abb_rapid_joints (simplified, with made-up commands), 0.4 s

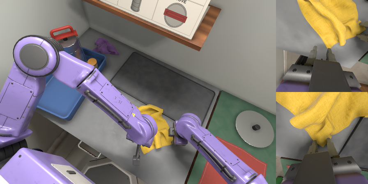R joints 106 43 57 110 -64 -77 -34, 460 -167 19, 0 0 -100, 88 47 0, 34. L joints 126 5 60 113 -44 -65 120, 341 -39 91, 0 0 -100, 22 -98 0, 34. Torso joints 682. Base. Camera 219 -79 798, 40 22 -89, 55 -84 4
T_ROB_R: MoveAbsJ [105.7,42.9,57.1,110.0,-64.3,-77.4,-33.6], v10, fine, tool0;
T_ROB_R: g_MoveTo 34.3;
T_ROB_L: MoveAbsJ [126.3,4.7,59.9,113.4,-43.6,-64.9,119.9], v10, fine, tool0;
T_ROB_L: g_MoveTo 34.5;
Set_torso [682.4];
Set_base [0.0,0.0,0.0];

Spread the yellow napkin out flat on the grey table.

T_ROB_R: MoveAbsJ [105.3,42.8,56.9,109.8,-64.8,-76.9,-33.7], v10, fine, tool0;
